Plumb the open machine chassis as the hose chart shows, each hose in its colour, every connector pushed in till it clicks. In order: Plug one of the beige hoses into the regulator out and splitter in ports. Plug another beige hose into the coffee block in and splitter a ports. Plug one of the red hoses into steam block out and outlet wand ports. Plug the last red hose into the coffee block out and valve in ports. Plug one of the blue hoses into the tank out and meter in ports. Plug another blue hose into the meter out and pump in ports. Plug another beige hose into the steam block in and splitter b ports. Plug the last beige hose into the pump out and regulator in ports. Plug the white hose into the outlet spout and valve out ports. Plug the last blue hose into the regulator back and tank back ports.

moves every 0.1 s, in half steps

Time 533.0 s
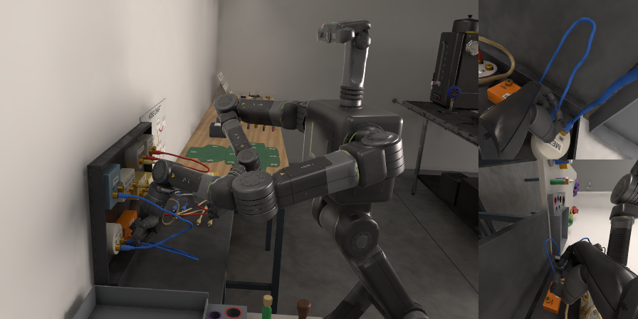C517 R481637553424564490513500401006t517532606i518562608m507544574r490540566l479540559e493573651 L434644512447555436498423436000t519461604i519445606m507455563r490457556l478458551e514590479

L480492500
hold
L483492500499500502500
hold
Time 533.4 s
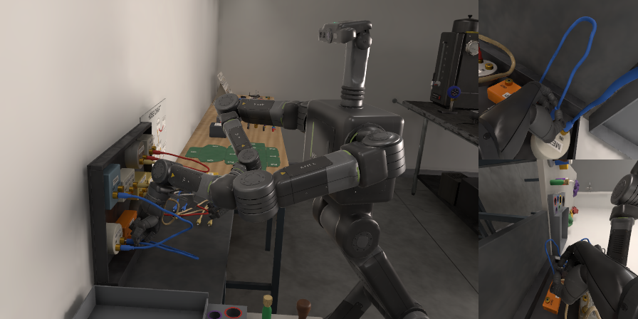C517 R482637553424564490513500401006t517532606i518562608m507544574r490540566l479540559e493573651 L434644512447555435498423436000t519461604i519445606m507455563r490457556l478458551e514590480

hold
L482492497500500503500
L478492496
L470490497
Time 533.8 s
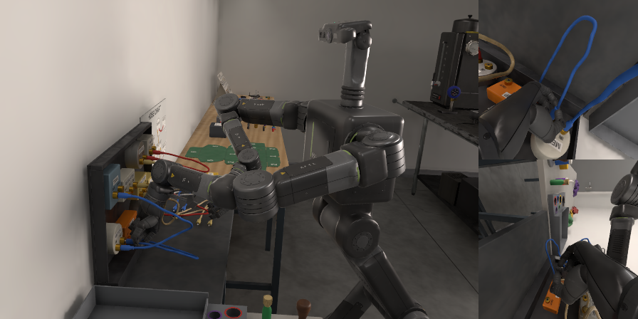C517 R482637553424564490513500401006t517532606i518562608m507544574r490540566l479540559e493573651 L433644512447555436498423436000t519461603i519446606m507455563r490457556l478458551e514590480

L464488501
L470490503
L473490503t501480490i503519489
L483494502
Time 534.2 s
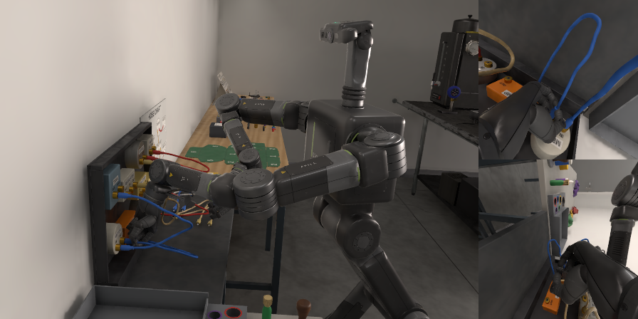C517 R482637553424564490513500401006t517532606i518562608m507544574r490540566l479540559e493573651 L433643511447555436498423436000t520461603i520446605m507455563r490457556l478458551e513590482

L496498502
L497498500e499492492
hold
hold
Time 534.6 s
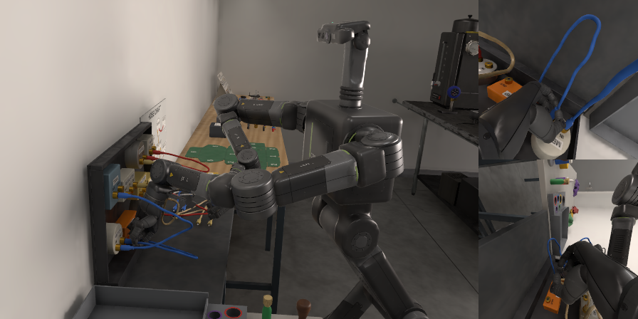C517 R481637554424564490513500401006t517532606i518562608m507544574r490540566l479540559e493573651 L433644512446555436498423436000t519461604i520446606m507455563r490457556l478458551e514589480

hold
hold
L493498500i504520487
Re504510508
Re511528516 Lt502480488
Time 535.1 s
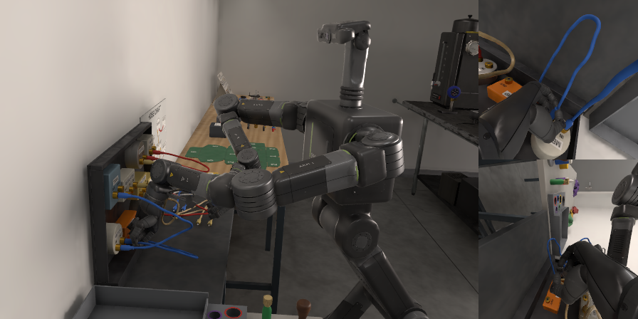C517 R481637553424564490513500401006t517532606i518562608m507544574r490540566l479540559e493574651 L433644512447555436498423436000t519461604i519446606m507455563r490457556l478458551e514589480

Re516540522
Re519544521 Li504519488
Re519542521
Re516536515
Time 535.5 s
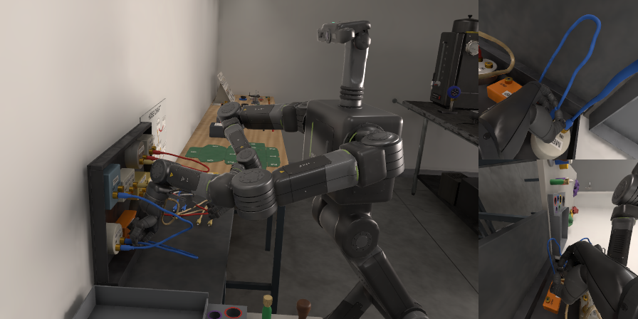C517 R481637553424564490513500401006t517532606i518562608m507544574r490540566l479540559e496582655 L433644512447555436498423436000t519461604i519446606m507455563r490457556l478458551e514589480

hold
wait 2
Lt501481489i504518489
Lt500490495i502509495m500501504r500501502l500501501
Lt498504501i499495500m499500507r500501505l501502506
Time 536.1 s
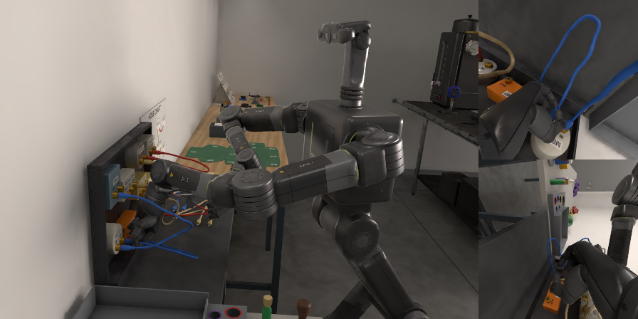C517 R481637553424564490513500401006t517532606i518562608m507544574r490540566l479540559e498585656 L433644512447555436498423436000t519461604i519446606m507456564r490457557l478459551e514589480

Lt498511504i498488502m499501510r500502505l500502505
Lt498513504i498487502
Lt499512503i499491501r500500502l500500502
Lt500503499i500498500r500500502
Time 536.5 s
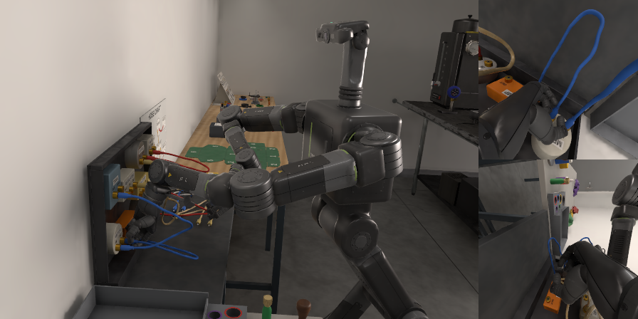C517 R481637554424564490513500401006t517532606i518562608m507544574r490540566l479540559e497585656 L432644512447555436499423436014t517474608i517433608m506457574r490459562l478461557e513589480

Lr500500502l501500502
R504498498500498500500 L508492503t500497499r500500502
R504502498 L517480518502500501500r500500502l500500502
R506502499500496500500 L533470532506500502500l500500501
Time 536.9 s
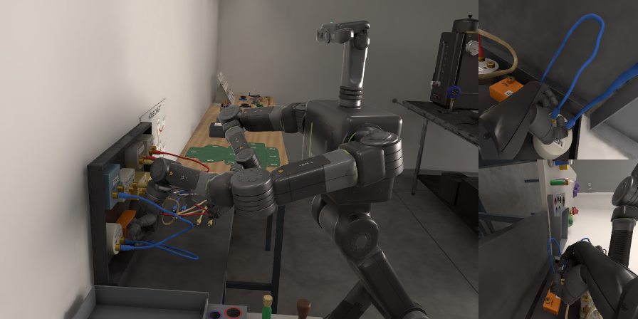C517 R481637553424564489514500401006t517532606i518562608m507544574r490540566l479540559e498585656 L433643513446555436499423436013t518473607i517433608m506457574r490459564l479461559e513588480

R507502500500494500500 L555466533518500503500r500501501
R506500499501492498500 L571468528528502506500r500501501
R505500496501492498500 L577476517534502508500
R505500496500492497500 L574484510537500507500
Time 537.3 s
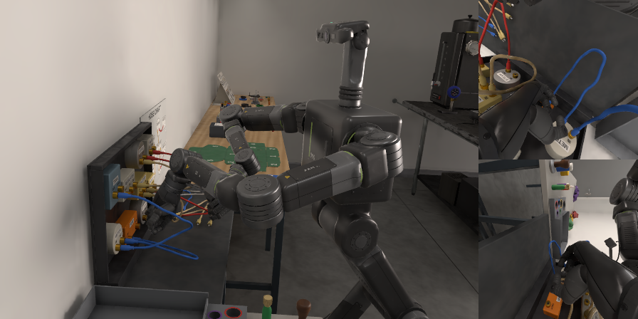C517 R482638553425565485519500402006t517532606i518562608m507544574r490540566l479540559e498584657 L446636520443562446501435424012t517472607i517433608m506457574r490460566l478461559e518590468

R506500499500490497500 L571486505537500507500
R504500501501488496500 L568488506536500509500
R504502501502486497500 L565490506534500511500
R506502499502488497500 L565490506534498511500
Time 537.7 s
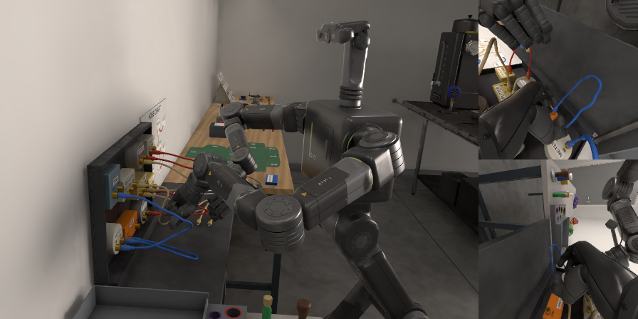C517 R483639553428567480527500404006t517532606i518562608m507544574r490540566l479540559e499581659 L459635522439570463504457410012t517472607i518433608m506457574r490460566l478461559e529596455

R506502499500488497500 L564490505534498511500
R506500499500488497500 L564494500534498511500
R506500499501488498500 L569498494536498512500
R506500499502490497500 L567506483535496513500
